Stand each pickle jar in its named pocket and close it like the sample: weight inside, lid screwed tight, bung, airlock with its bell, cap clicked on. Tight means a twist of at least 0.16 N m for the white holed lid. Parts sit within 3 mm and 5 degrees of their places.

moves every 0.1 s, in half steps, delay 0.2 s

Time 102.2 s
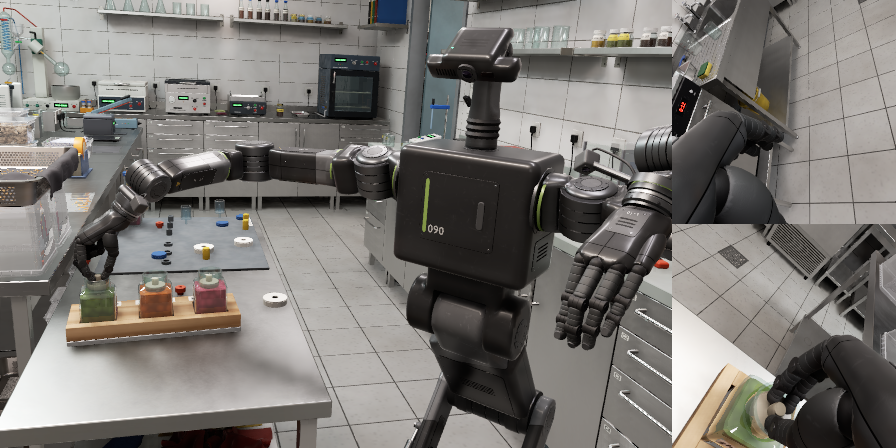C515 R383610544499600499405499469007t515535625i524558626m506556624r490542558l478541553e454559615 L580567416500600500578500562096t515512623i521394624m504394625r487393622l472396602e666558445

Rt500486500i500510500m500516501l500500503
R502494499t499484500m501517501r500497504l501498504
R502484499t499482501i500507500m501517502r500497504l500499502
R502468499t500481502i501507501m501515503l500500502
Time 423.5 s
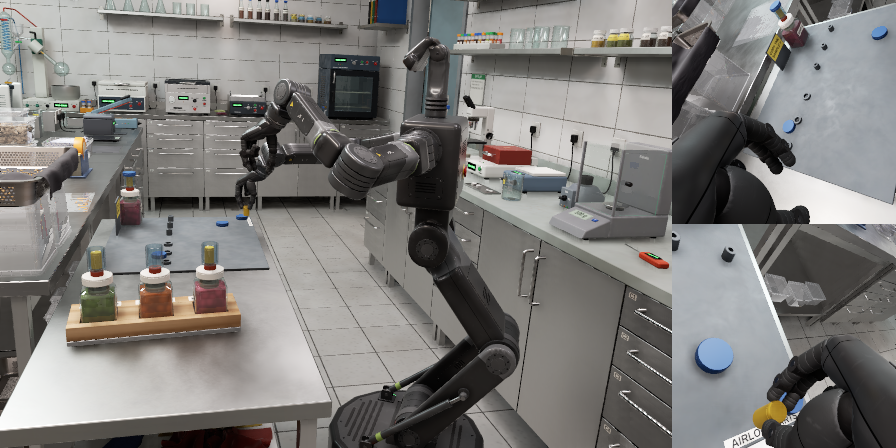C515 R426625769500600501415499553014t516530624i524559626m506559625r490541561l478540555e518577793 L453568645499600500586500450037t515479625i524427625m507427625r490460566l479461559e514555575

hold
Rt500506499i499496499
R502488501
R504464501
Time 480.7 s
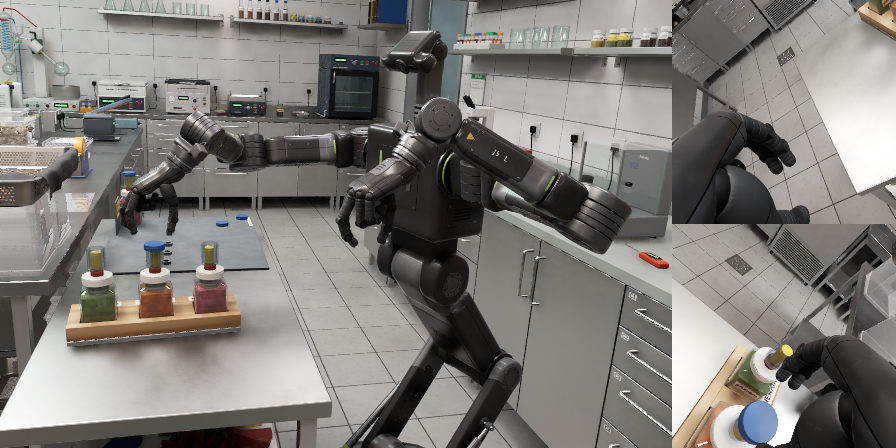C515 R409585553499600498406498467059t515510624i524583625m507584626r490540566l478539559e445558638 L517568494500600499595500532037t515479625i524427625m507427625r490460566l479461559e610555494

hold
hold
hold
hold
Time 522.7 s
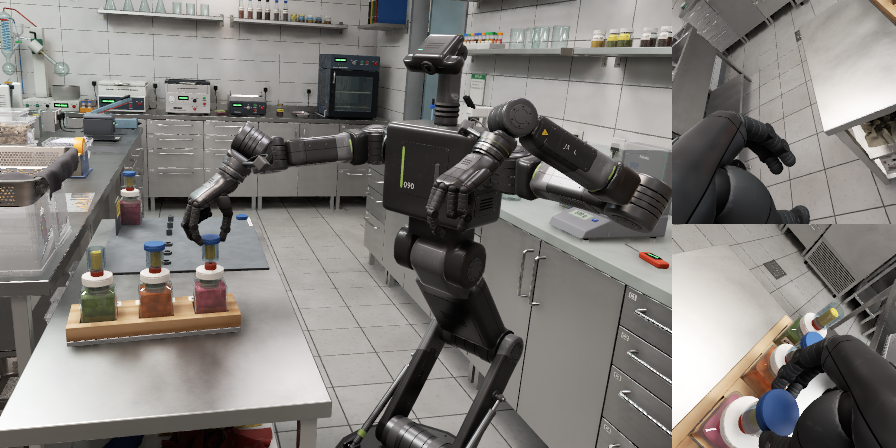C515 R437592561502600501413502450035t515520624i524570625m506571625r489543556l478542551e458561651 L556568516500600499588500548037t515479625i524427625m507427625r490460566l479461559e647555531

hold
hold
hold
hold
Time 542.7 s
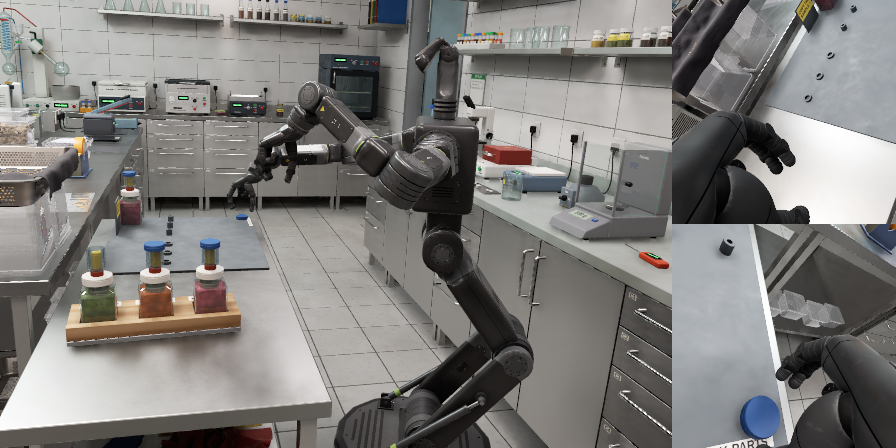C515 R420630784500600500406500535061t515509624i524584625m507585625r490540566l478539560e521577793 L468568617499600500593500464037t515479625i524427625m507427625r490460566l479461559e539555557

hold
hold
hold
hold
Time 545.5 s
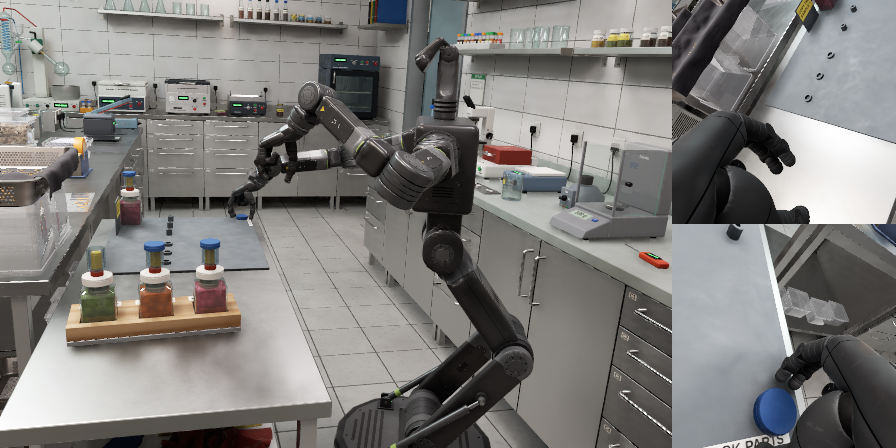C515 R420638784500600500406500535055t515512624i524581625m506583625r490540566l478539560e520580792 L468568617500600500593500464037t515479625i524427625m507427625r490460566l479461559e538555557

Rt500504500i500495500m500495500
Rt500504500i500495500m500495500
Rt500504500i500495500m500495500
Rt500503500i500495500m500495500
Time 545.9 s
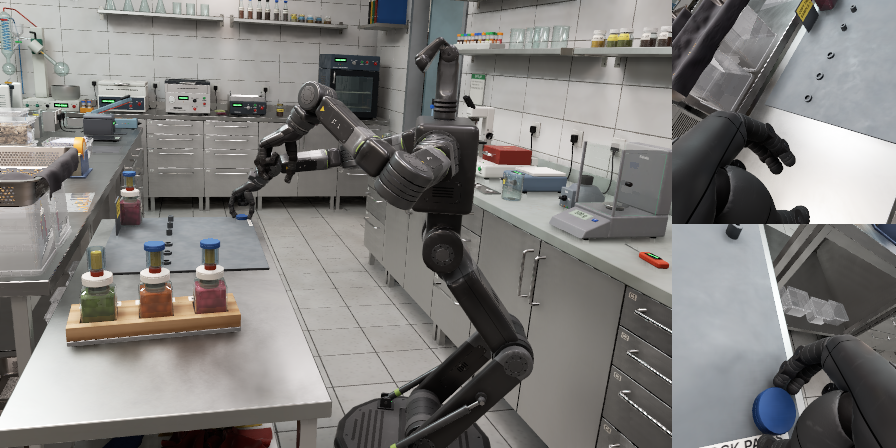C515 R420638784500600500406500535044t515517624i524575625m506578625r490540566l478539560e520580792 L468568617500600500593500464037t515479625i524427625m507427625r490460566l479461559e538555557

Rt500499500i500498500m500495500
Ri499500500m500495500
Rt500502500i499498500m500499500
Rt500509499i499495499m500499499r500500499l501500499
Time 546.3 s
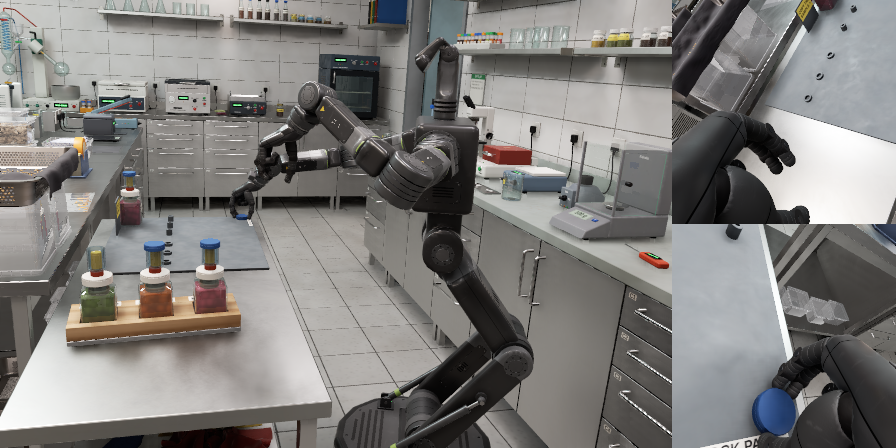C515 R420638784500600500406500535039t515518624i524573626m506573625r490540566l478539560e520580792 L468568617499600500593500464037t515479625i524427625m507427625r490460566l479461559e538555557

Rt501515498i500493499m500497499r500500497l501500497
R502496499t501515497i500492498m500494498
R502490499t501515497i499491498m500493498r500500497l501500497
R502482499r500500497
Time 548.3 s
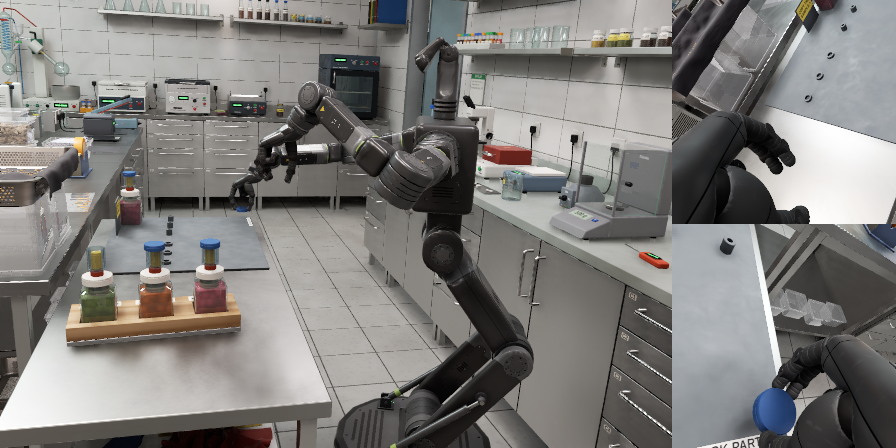C515 R421631784500600499406501535036t515520624i524572625m506572625r490543556l478542551e521576794 L468568617499600500593500464037t515479625i524427625m507427625r490460566l479461559e539555557

hold
hold
hold
hold
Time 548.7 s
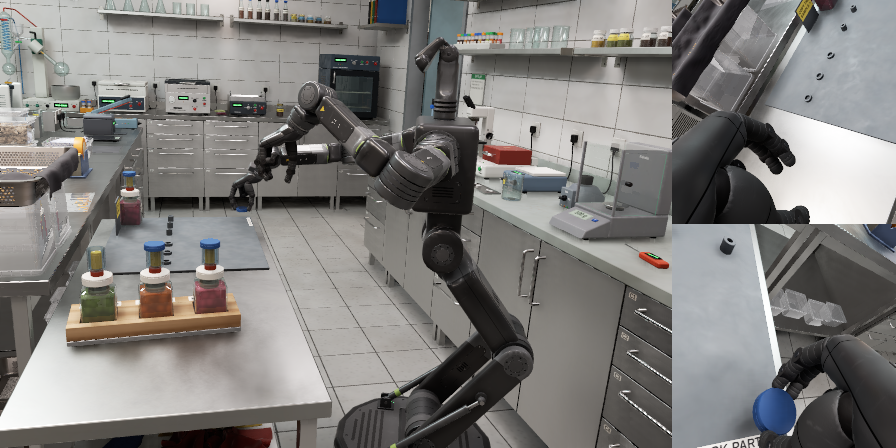C515 R421630784500600499406501535036t515520624i524572625m506572625r490543556l478542551e521576794 L468568617499600500593500464037t515479625i524427625m507427625r490460566l479461559e539555557

hold
hold
hold
hold
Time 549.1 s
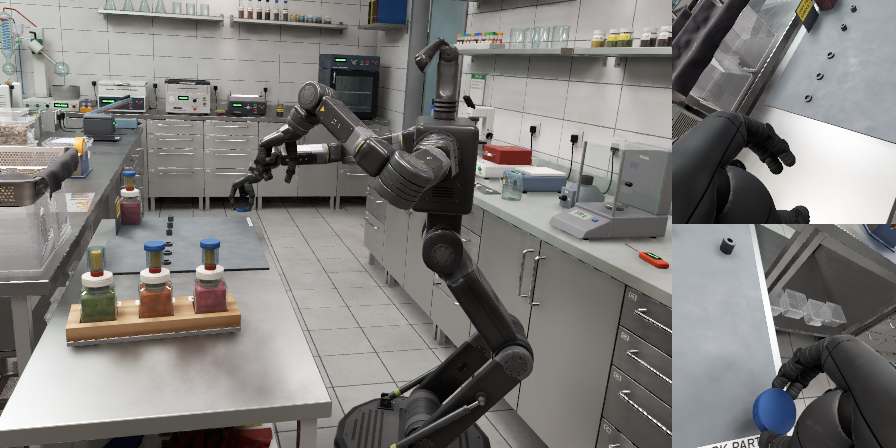C515 R421631784500600499406501535036t515520624i524572625m506572625r490543556l478542551e521576794 L468568617499600500593500464037t515479625i524427625m507427625r490460566l479461559e539555557

hold
hold
hold
hold
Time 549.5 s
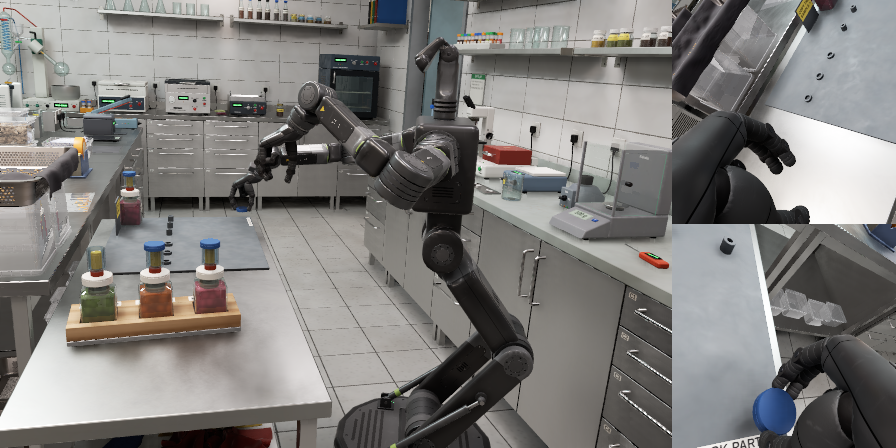C515 R421631784500600499406501535036t515520624i524572625m506572625r490543556l478542551e521576794 L468568617499600500593500464037t515479625i524427625m507427625r490460566l479461559e539555557

R501472502
R499442502
R495412506
R497402505
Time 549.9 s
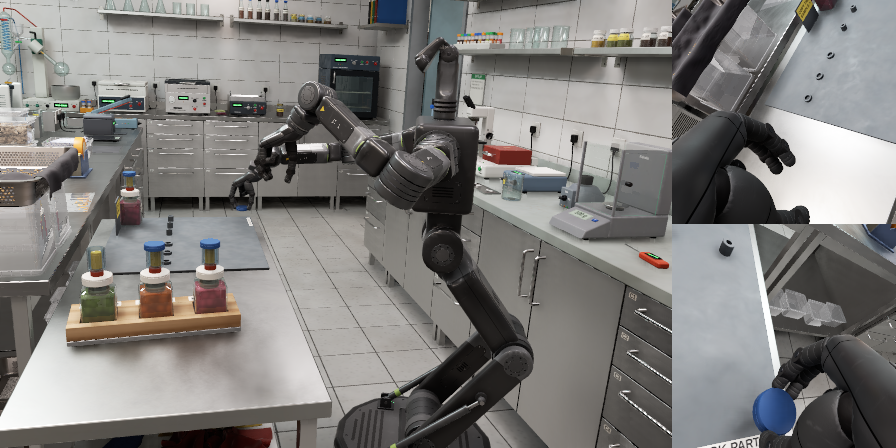C515 R420628784500600499406501535036t515520624i524572625m506572625r490543556l478542551e521576794 L468568617500600500593500464037t515479625i524427625m507427625r490460566l479461559e539555557

R497392503499500502500
R497392503
R495392506
R496394507
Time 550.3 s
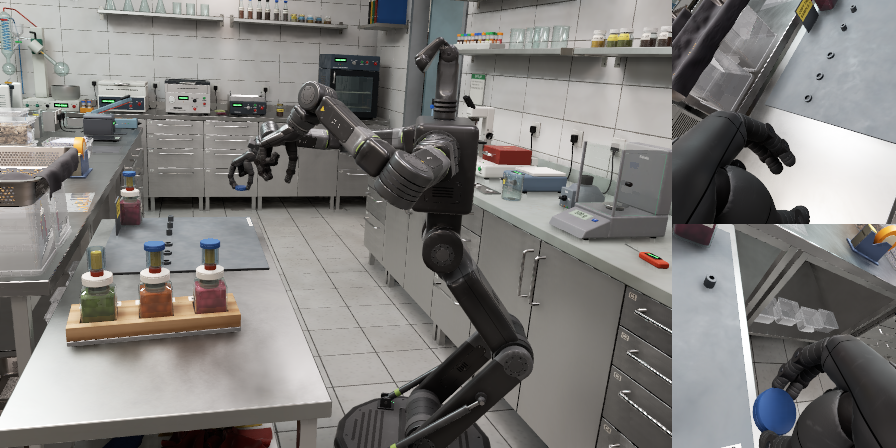C515 R419608785499600499406500535036t515520624i524572625m506571625r490543556l478542551e520568795 L468568617499600500593500464037t515479625i524427625m507427625r490460566l479461559e539555557

R497406505
R499424502
R501454502
hold
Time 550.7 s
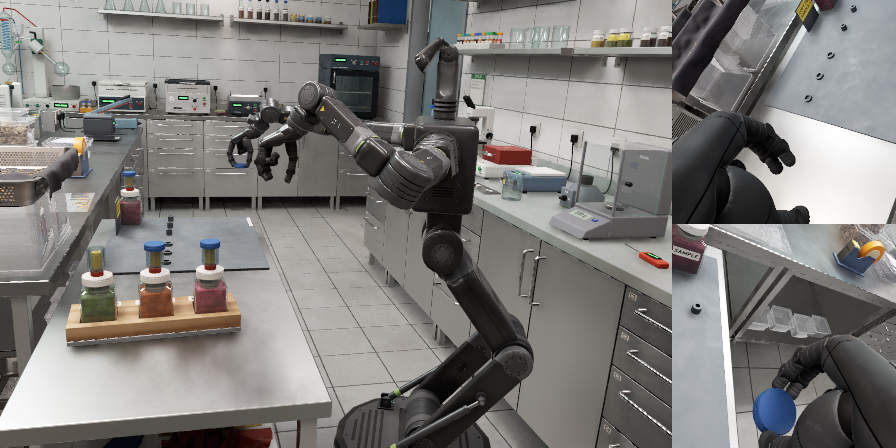C515 R418589786499600499407500535036t515520624i524572625m506571625r490543556l478542551e518558794 L468568617499600500593500464037t515479625i524427625m507427625r490460566l479461559e539555557

hold
hold
hold
hold
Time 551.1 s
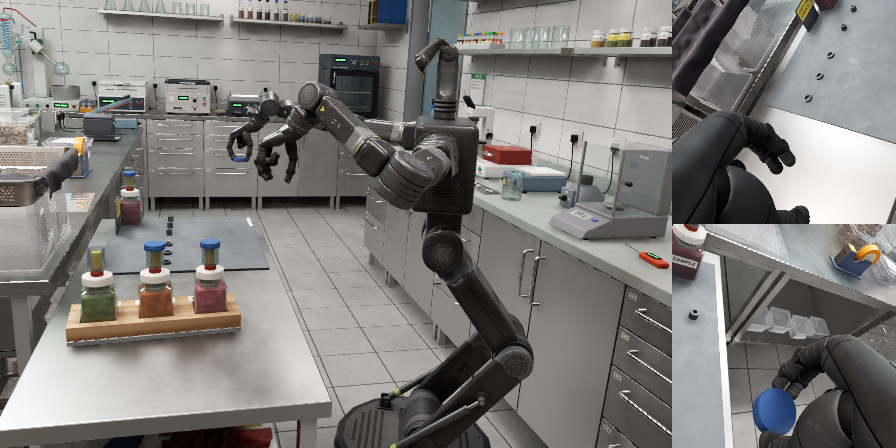C515 R418585786499600499406500535036t515520624i524572625m506571625r490543556l478542551e517555794 L468568617499600500593500464037t515479625i524427625m507427625r490460566l479461559e539555557

hold
hold
B501502503
B504507512
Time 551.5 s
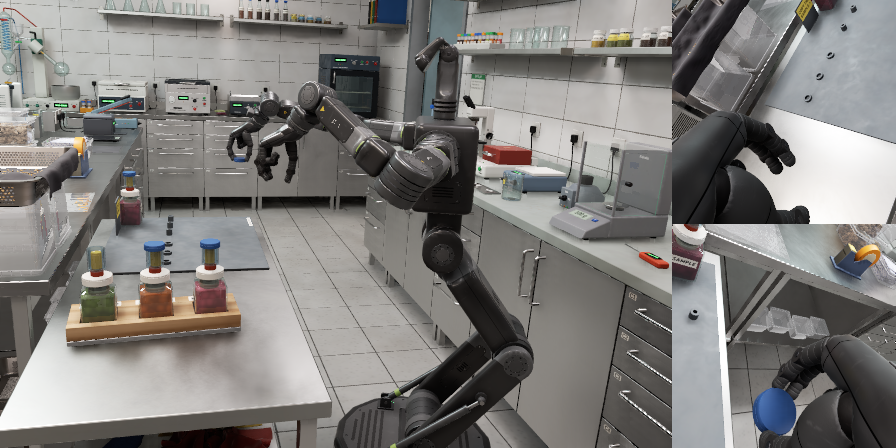C515 R418585786499600499406500535036t515520624i524572625m506571625r490543556l478542551e517555794 L468568617500600500593500464037t515479625i524427625m507427625r490460566l479461559e539555557

B508513523
B512520533
B515526542
B518531552
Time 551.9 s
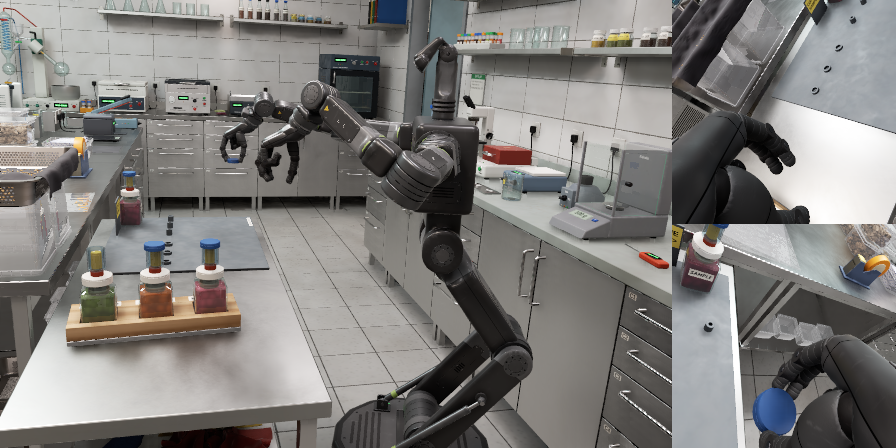C515 R411585776499600498405500531036t515520624i524572625m506571625r490543556l478542551e511555789 L469567609499600499595500468037t515479625i524427625m507427625r490460566l479461559e541555553

B520536560
R502496499 B522540567
B523543573
B525546577
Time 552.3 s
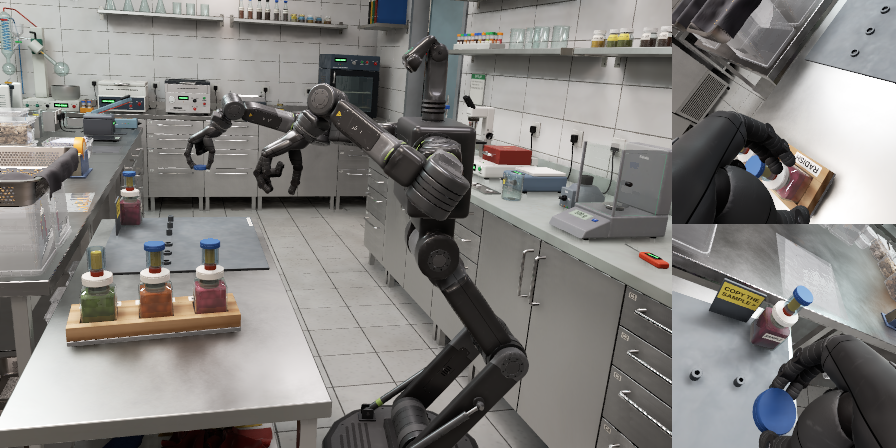C515 R390586734500600499401500515036t515520624i524572625m506571625r490543556l478542551e488555765 L473568579500600499599500484037t515479625i524427625m507427625r490460566l479461559e553555537

Rt502514497 B525548578
B526549580
B526549581
B525547579
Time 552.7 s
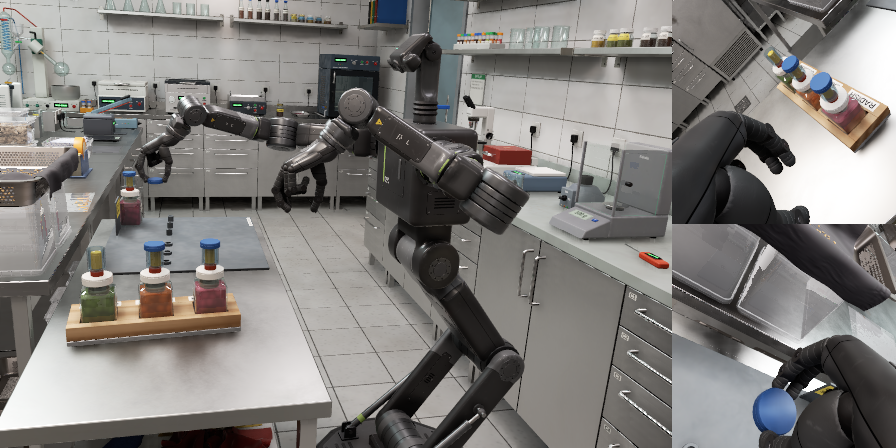C515 R372586670500600499400500492036t515520624i524572625m506571625r490543556l478542551e461555725 L489568538500600499600500507037t515479625i524427625m507427625r490460566l479461559e576555517

B524545575
B523542571
B521538564
R501498504498502501500 B518533555
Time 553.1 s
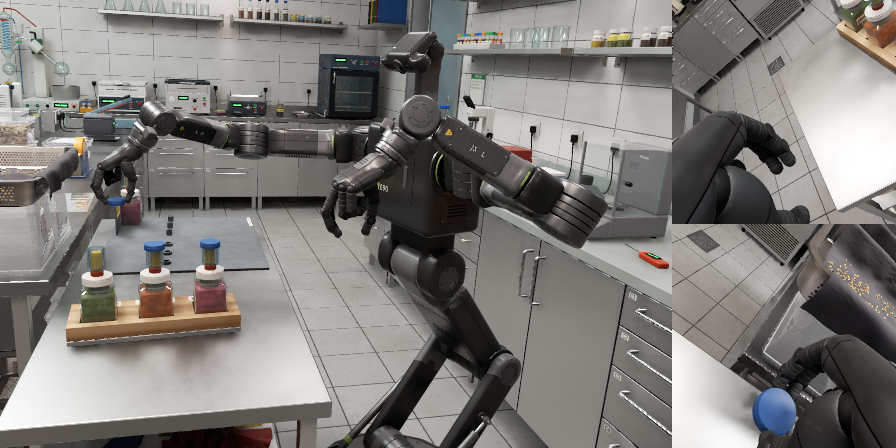C515 R370585603500600499405500469036t515520624i524572625m506571625r490543556l478542551e444555677 L514568502500600500596500530037t515479625i524427625m507427625r490460566l479461559e604555501

B516529547
B513523539
B510517529
B506510517
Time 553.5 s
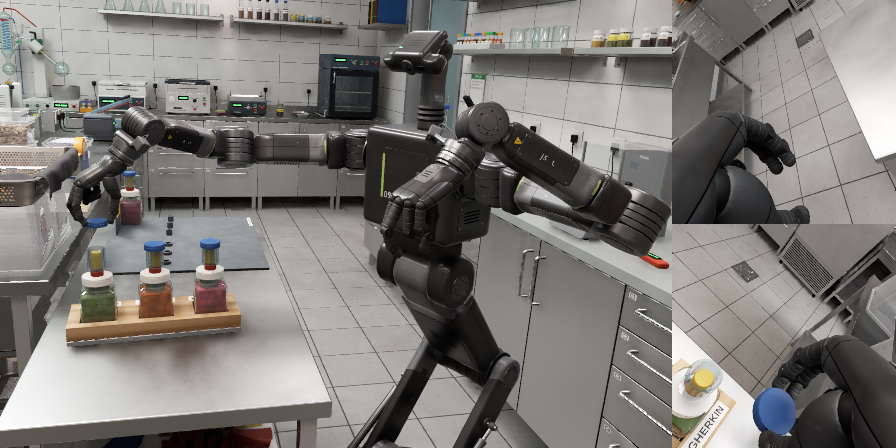C515 R378585558500600499411499455036t515520624i524572625m506571625r490543556l478542551e438555640 L536568481500600500590500544037t515479625i524427625m507427625r490460566l479461559e626555494

B503504507
hold
hold
hold
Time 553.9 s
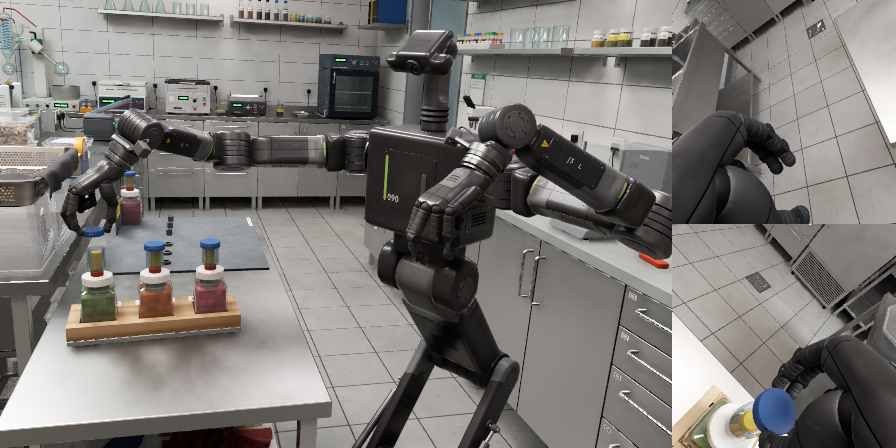C515 R381585545500600499413499451036t515520624i524572625m506571625r490543556l478542551e438555627 L543568476500600500587500548037t515479625i524427625m507427625r490460566l479461559e634555493

hold
hold
hold
hold
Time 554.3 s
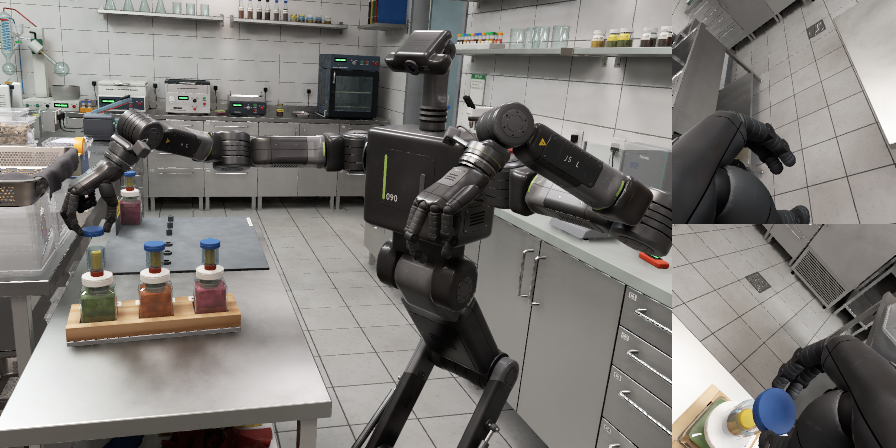C515 R381585546500600498413499451036t515520624i524572625m506571625r490543556l478542551e438555627 L542568477500600499587500548037t515479625i524427625m507427625r490460566l479461559e634555493

hold
hold
hold
hold
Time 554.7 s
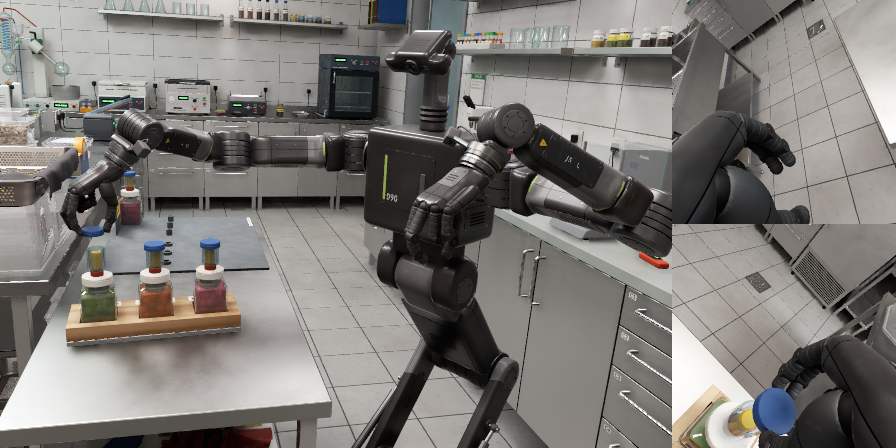C515 R381585546500600498413499451036t515520624i524572625m506571625r490543556l478542551e438555627 L542568477500600499587500548037t515479625i524427625m507427625r490460566l479461559e634555493

hold
hold
hold
hold
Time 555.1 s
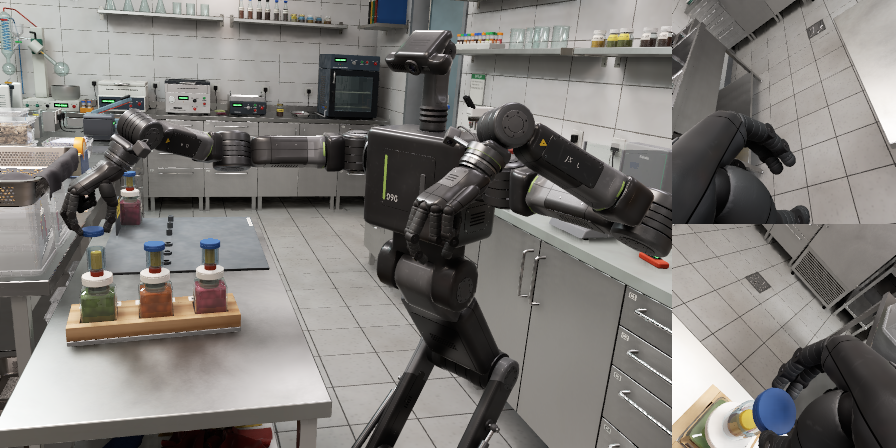C515 R381585546500600498413499451036t515520624i524572625m506571625r490543556l478542551e438555627 L542568476500600499587500548037t515479625i524427625m507427625r490460566l479461559e634555493

R508508498
R511516496500498500500t501514497i500492499
R510518497
R504512501
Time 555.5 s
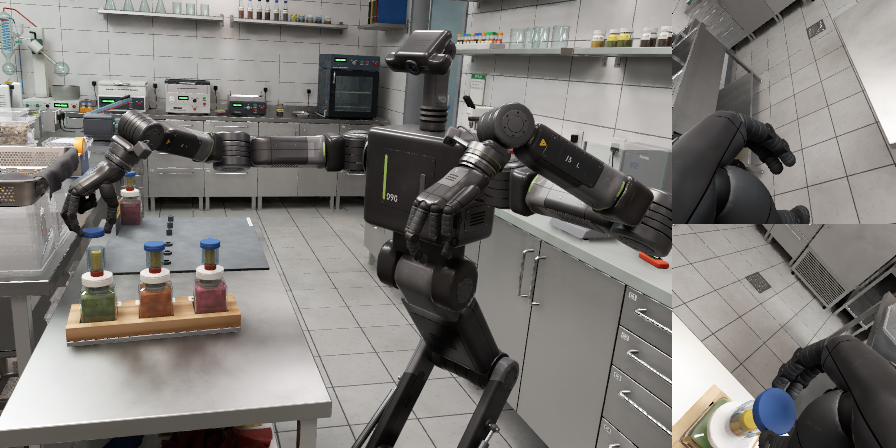C515 R382586545500600498413499451036t515520624i524572625m506571625r490543556l478542551e438556627 L542568477500600499587500548037t515479625i524427625m507427625r490460566l479461559e634555493

hold
R501500504
hold
hold
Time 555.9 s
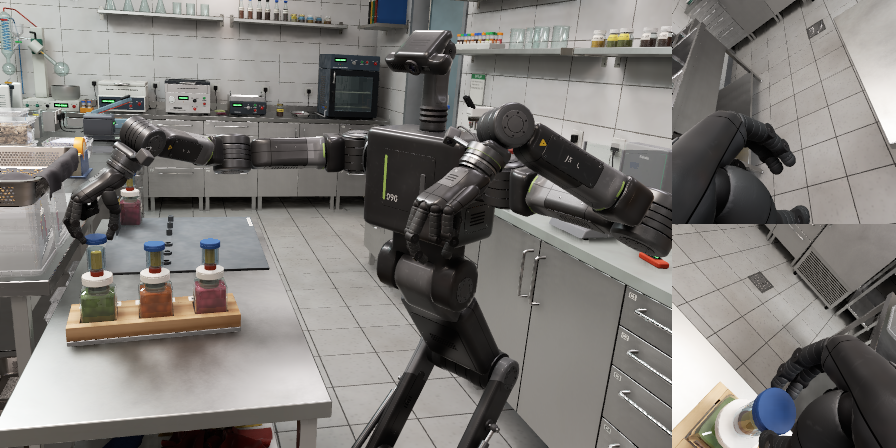C515 R382589545500600498413499451036t515521624i525572626m506571625r490543556l478542551e438557627 L542568476500600499587500548037t515479625i524427625m507427625r490460566l479461559e634555493

hold
hold
hold
R501498502
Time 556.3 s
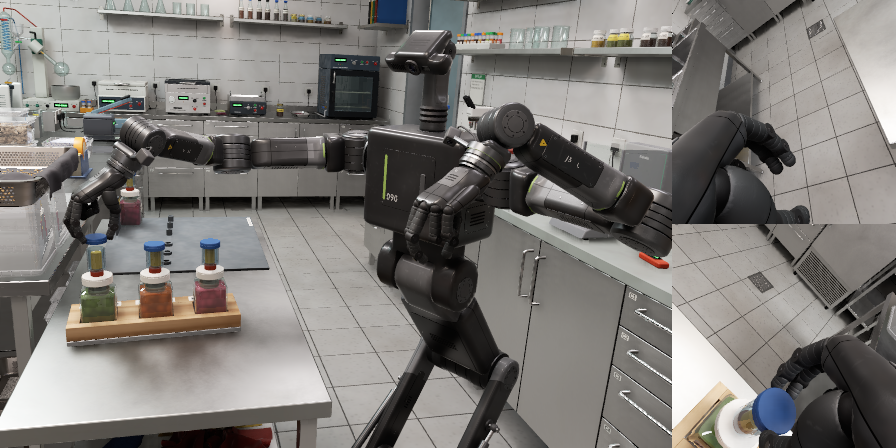C515 R382589545500600498413499451036t515521624i525572626m506571625r490543556l478542551e438557628 L542568477500600499587500548037t515479625i524427625m507427625r490460566l479461559e634555493

hold
hold
hold
hold
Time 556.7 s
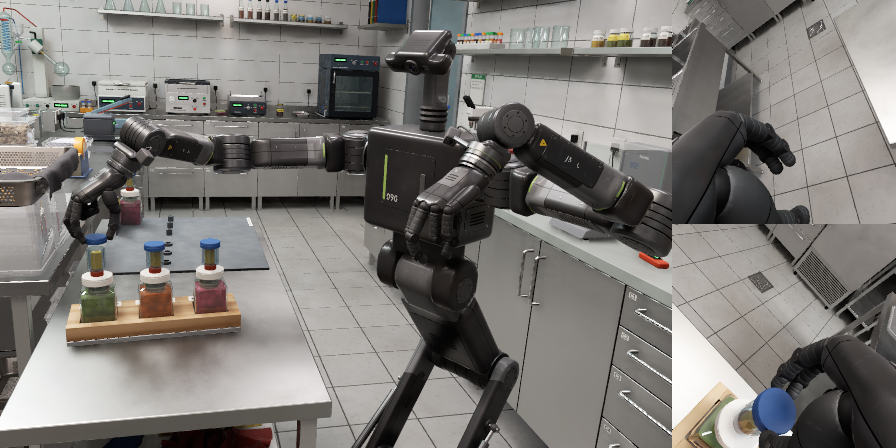C515 R382589545500600498413499451036t515521624i525572626m506571625r490543556l478542551e438557627 L542568476500600499587500548037t515479625i524427625m507427625r490460566l479461559e634555493

hold
hold
hold
hold
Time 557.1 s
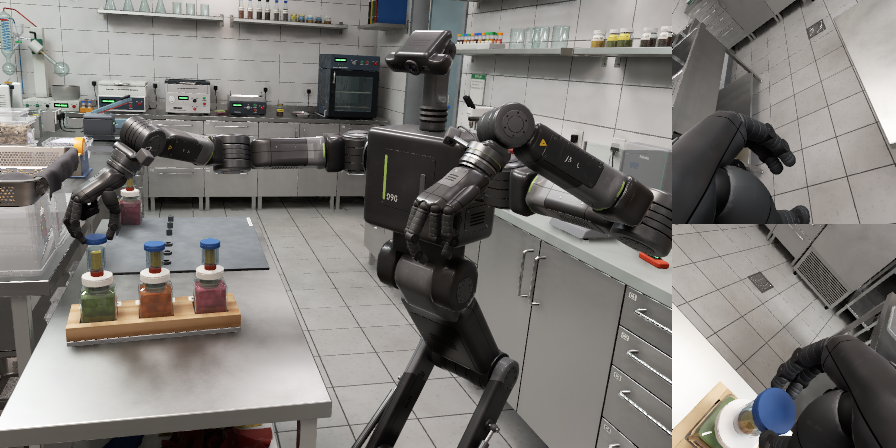C515 R382589545500600498413499451036t515521624i525572626m506571625r490543556l478542551e438557627 L542568476500600499587500548037t515479625i524427625m507427625r490460566l479461559e634555493

R503504497511500507500
R506510492519500515500
R507512489526500517500
R506510492524500516500
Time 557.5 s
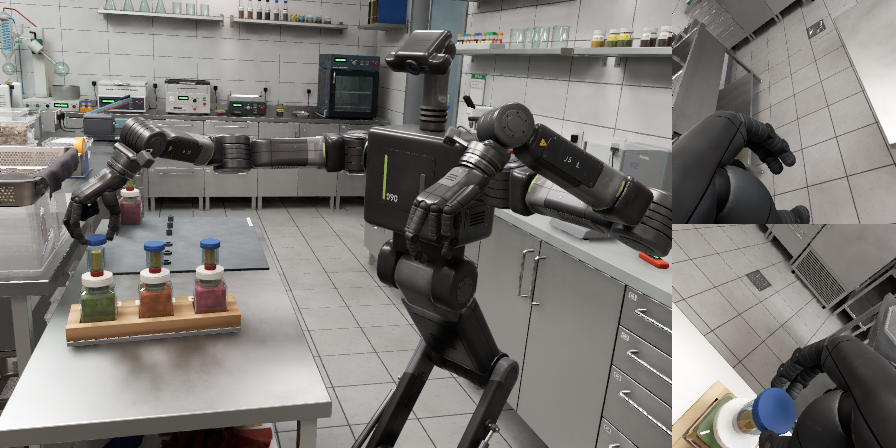C515 R383590544498600503413499450036t515521624i525572626m506571625r490543556l478542551e438557627 L542568477500600499587500548037t515479625i524427625m507427625r490460566l479461559e634555493

R502506499516500510500
R500504506
R497500509
R497500509
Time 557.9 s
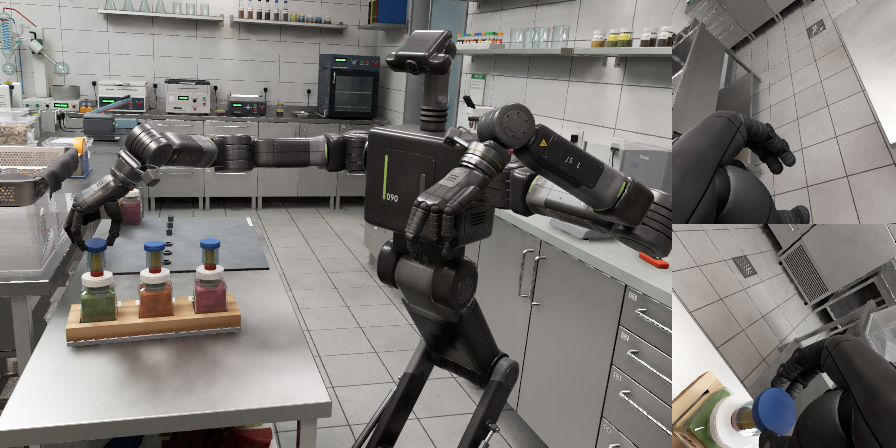C515 R383592543489598516413498450036t515521624i525572626m506571625r490543556l478542551e439556621 L543568476500600499587500548037t515479625i524427625m507427625r490460566l479461559e634555493

R497500509494500495500
R498500507487500491500
R496502507479500487500
R497502509477500486500
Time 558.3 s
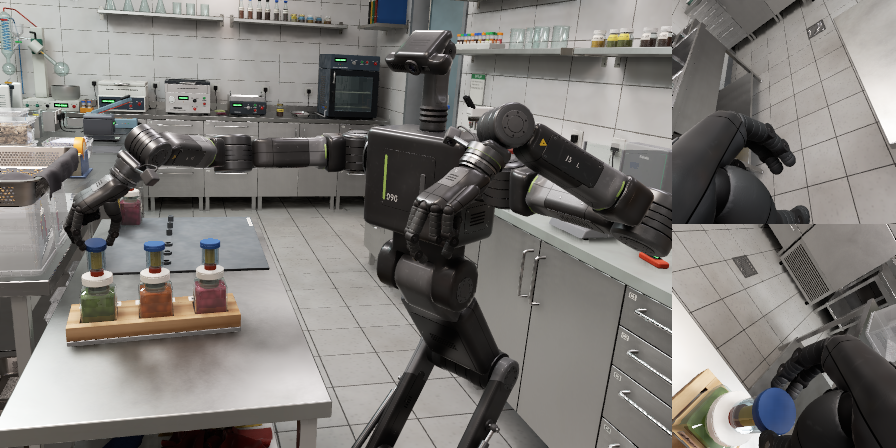C515 R382592544490599514413499450036t515521624i525572626m506571625r490543556l478542551e439556622 L543568476500600499587500548037t515479625i524427625m507427625r490460566l479461559e634555493

R499502509478500488500
R500502506483500491500
R501504502490500495500
hold
